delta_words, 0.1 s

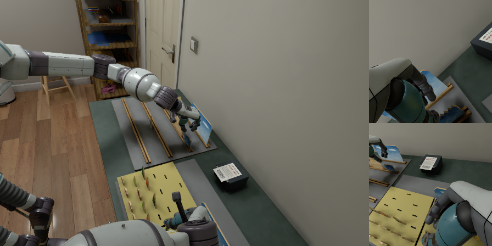R 30 652 344, -56 76 33, 77 34 53, 19, tips 21 38 153, 30 78 154, 6 78 154. L 90 726 876, 2 98 19, -93 9 -35, 20, tips 22 -37 154, 30 -78 155, 6 -78 154. Base. Camera 881, 6 62 78, 100 -9 0

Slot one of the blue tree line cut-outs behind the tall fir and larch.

R right 0 close 1t500500501i500500500m500500501 L right 4 down 27 away 11 ccw 6 close 1t500500500i500500499m500500500 B500500500
